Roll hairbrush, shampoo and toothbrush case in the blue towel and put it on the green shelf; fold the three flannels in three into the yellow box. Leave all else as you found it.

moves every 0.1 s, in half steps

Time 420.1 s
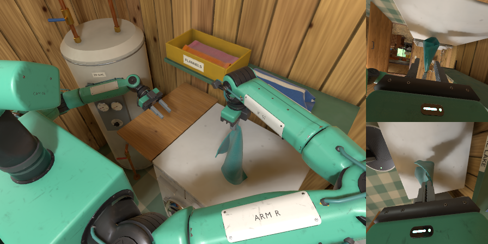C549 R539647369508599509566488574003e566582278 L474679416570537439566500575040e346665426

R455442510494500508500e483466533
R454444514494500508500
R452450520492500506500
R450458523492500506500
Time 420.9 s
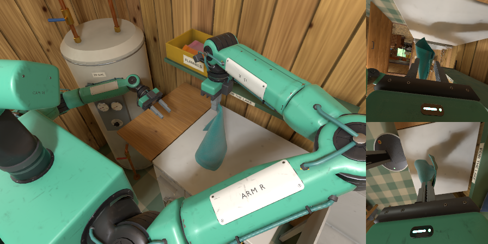C549 R522629376501600500566499575003e560572292 L474679416570537439566500575040e346665426

hold
R501500496499500502500
hold
hold
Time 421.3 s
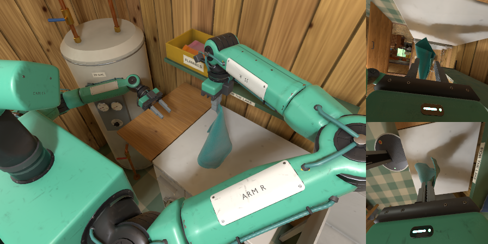C549 R522629376500600500566500575003e560572292 L474679416570537439566500575040e346665426

hold
hold
hold
hold
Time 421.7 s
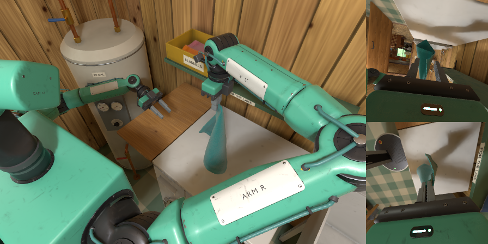C549 R522629376500600500566500575003e560572292 L474679416570537439566500575040e346665426

hold
hold
hold
hold
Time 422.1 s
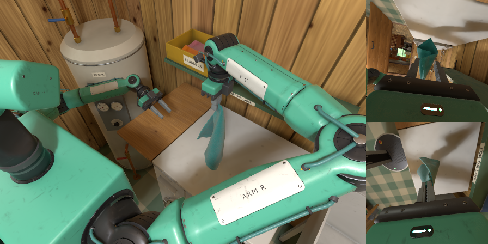C549 R522629376500600500566500575003e560572292 L474679416570537439566500575040e346665426

hold
hold
hold
hold
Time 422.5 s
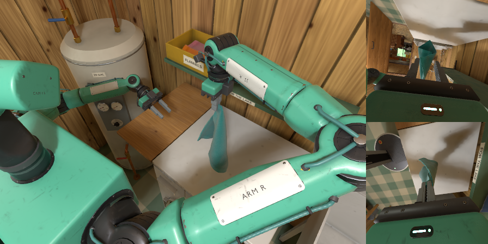C549 R522629376500600500566500575003e560572292 L474679416570537439566500575040e346665426

hold
hold
hold
hold
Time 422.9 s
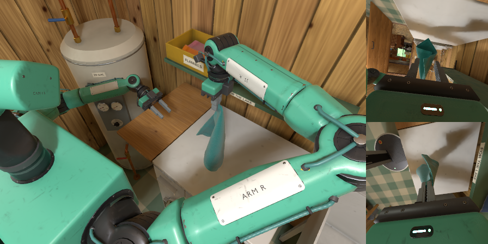C549 R522629376500600500566500575003e560572292 L474679416570537439566500575040e346665426

hold
hold
hold
hold
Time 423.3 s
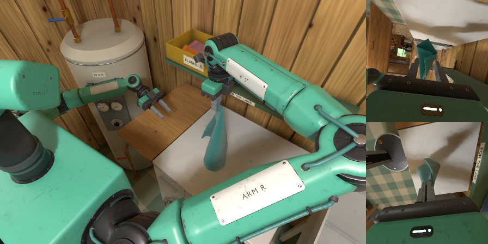C549 R522629376500600500566500575003e560572292 L474679416570537439566500575040e346665426

hold
hold
hold
hold
